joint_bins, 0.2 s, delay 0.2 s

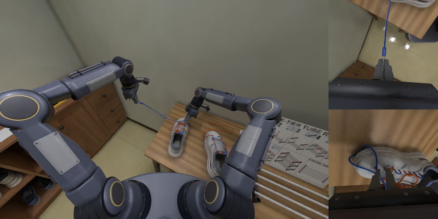R joints 24 55 38 78 -30 74 115, 504 -156 900, -28 33 -90, -95 1 30, 13. L joints 19 33 51 83 -43 82 -60, 512 164 1088, 9 -5 -99, -99 10 -10, 2. Torso joints 527. Base. Head 0 49. Camera 52 0 1538, 66 0 -75, 0 -100 0

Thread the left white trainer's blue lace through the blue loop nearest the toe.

128 128 128 128 128 128 128 29 143 117 131 115 134 134 101 0 128 128 128 128 128 128
